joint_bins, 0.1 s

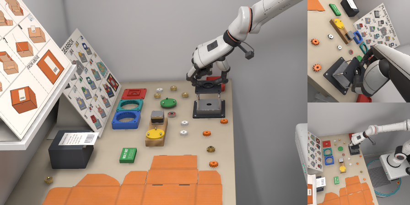R joints 37 -10 134 36 25 -93, 473 -247 898, 5 -31 -95, 99 13 1, 19, tips 24 40 155, 24 95 157, 9 64 89, -14 61 80, -32 59 72. Torso joints 405. Base. Camera 423 1433 1677, 13 -89 -44, -99 -11 -9

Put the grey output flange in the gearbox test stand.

128 129 128 130 127 127 7 128 128 128 128 128 128 128 128 128 128 128 128 128 128 128 128 128 128 128
